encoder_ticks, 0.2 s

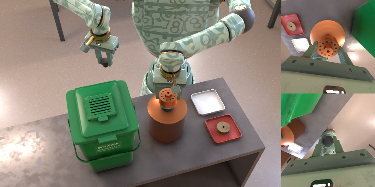R joints 138 56 -118 115 -101 105 -142, 424 -269 274, 0 1 -100, -31 -95 -1, 32. L joints 113 0 -103 62 142 -103 91, 542 -26 226, 0 -1 -100, -1 -100 1, 67. Torso joints 317. Base. Camera 1278 -60 1131, -63 -6 -77, -6 100 -2
3614,2683,711,3354,900,3246,433,32,3332,2043,878,2748,3662,872,3088,67,317,0,0,2048

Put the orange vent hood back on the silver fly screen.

3614,2682,711,3354,900,3246,433,22,3329,2045,877,2754,3656,877,3088,61,317,0,0,2048
